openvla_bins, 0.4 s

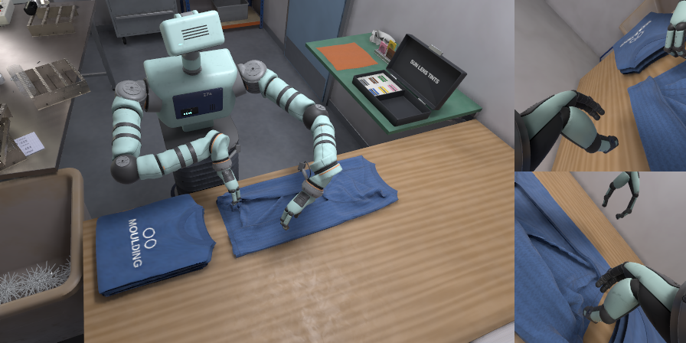R -87 86 1123, -3 66 75, 43 69 -58, 37, tips 13 15 104, 17 64 105, 3 64 105. L 105 151 984, -9 70 71, 69 -47 55, 41, tips 13 -13 104, 18 -66 105, 4 -66 105. Base. Camera 985, 3 -66 -75

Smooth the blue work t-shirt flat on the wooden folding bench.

133 144 140 127 153 158 118 128 128 128 128 128 128 128 128 128 147 122 131 125 127 134 128 128 128 128 128 128 128 128 128 128 128 128 128
